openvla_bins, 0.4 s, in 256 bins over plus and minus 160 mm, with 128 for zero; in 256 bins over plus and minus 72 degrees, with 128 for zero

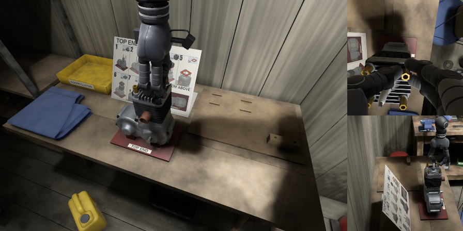R -40 -75 477, -1 68 73, -33 69 -64, 5, tips 0 -16 176, 15 8 178, -15 16 178. Base. Camera 606, 0 -68 -74

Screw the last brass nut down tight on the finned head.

125 131 126 127 179 182 0 128 135 124 128 123 125 128 122 125 128 128 128
